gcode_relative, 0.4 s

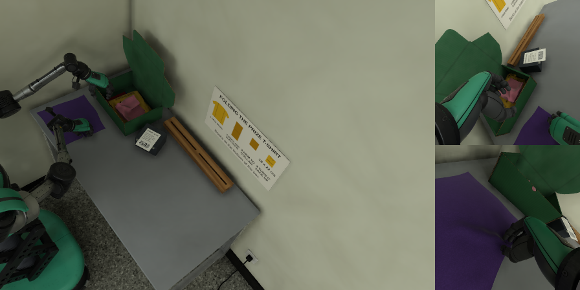R 493 201 14, 2 0 -100, 100 7 2, 13, tips 16 35 123, 21 61 125, 4 64 125, -12 60 122, -28 62 109. L 611 187 239, 0 1 -100, -86 51 0, 40, tips 15 -19 124, 21 -74 126, 4 -74 125, -13 -74 122, -28 -77 109. Base. Camera 131 -797 1534, 48 30 -82, 74 -65 19

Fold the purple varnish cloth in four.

T1 G91 G1 X0.4 Y0.7 Z0.3 A0.0 B0.0 C0.0 S0.4
T1 M100 (thumb) 2.8 21.5 -9.4
T1 M100 (index) -0.6 -13.0 -3.9
T1 M100 (middle) 0.1 -7.6 -2.5
T1 M100 (ring) 0.0 -1.2 0.0
T1 M100 (little) -0.1 -2.2 0.0
